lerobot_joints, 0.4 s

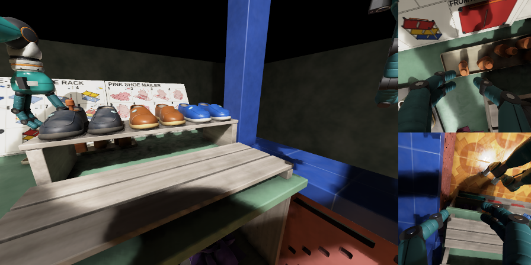R joints 147 94 -107 131 -67 82 109, 376 -252 204, 0 1 -100, -68 74 1, 59, tips 0 -39 146, 12 37 147, -12 37 147. L joints 103 75 -78 57 -83 84 -70, 625 474 117, 6 3 -100, 25 -97 -1, 31, tips 0 25 146, 12 -24 146, -12 -24 147. Torso joints 389. Base. Head 0 15. Camera 190 0 203, 97 0 -26, 0 -100 0
{"right_j1.pos": 147.0, "right_j2.pos": 93.9, "right_j3.pos": -107.1, "right_j4.pos": 131.2, "right_j5.pos": -67.3, "right_j6.pos": 82.0, "right_j7.pos": 108.8, "right_grip.pos": 47, "right_thumb_x.pos": 0.0, "right_thumb_y.pos": -38.7, "right_thumb_z.pos": 145.9, "right_index_x.pos": 11.5, "right_index_y.pos": 37.5, "right_index_z.pos": 146.6, "right_middle_x.pos": -11.5, "right_middle_y.pos": 37.2, "right_middle_z.pos": 146.5, "left_j1.pos": 103.4, "left_j2.pos": 74.8, "left_j3.pos": -77.6, "left_j4.pos": 56.7, "left_j5.pos": -83.3, "left_j6.pos": 84.1, "left_j7.pos": -69.9, "left_grip.pos": 25, "left_thumb_x.pos": 0.0, "left_thumb_y.pos": 24.7, "left_thumb_z.pos": 145.7, "left_index_x.pos": 11.5, "left_index_y.pos": -23.5, "left_index_z.pos": 146.5, "left_middle_x.pos": -11.5, "left_middle_y.pos": -23.6, "left_middle_z.pos": 146.6, "t1.pos": 389.5, "forward.pos": 0.0, "left.pos": 0.0, "turn_left.pos": 0.0, "pan.pos": 0.0, "tilt.pos": 15.0}

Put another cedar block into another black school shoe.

{"right_j1.pos": 147.0, "right_j2.pos": 93.8, "right_j3.pos": -107.1, "right_j4.pos": 131.2, "right_j5.pos": -67.3, "right_j6.pos": 82.0, "right_j7.pos": 108.8, "right_grip.pos": 47, "right_thumb_x.pos": 0.0, "right_thumb_y.pos": -38.4, "right_thumb_z.pos": 145.8, "right_index_x.pos": 11.5, "right_index_y.pos": 38.1, "right_index_z.pos": 146.6, "right_middle_x.pos": -11.5, "right_middle_y.pos": 36.9, "right_middle_z.pos": 146.6, "left_j1.pos": 101.3, "left_j2.pos": 74.3, "left_j3.pos": -77.6, "left_j4.pos": 56.6, "left_j5.pos": -83.3, "left_j6.pos": 81.8, "left_j7.pos": -70.0, "left_grip.pos": 25, "left_thumb_x.pos": 0.0, "left_thumb_y.pos": 24.2, "left_thumb_z.pos": 145.7, "left_index_x.pos": 11.5, "left_index_y.pos": -23.1, "left_index_z.pos": 146.4, "left_middle_x.pos": -11.5, "left_middle_y.pos": -23.2, "left_middle_z.pos": 146.6, "t1.pos": 389.5, "forward.pos": 0.0, "left.pos": -0.1, "turn_left.pos": 0.0, "pan.pos": 0.0, "tilt.pos": 15.1}
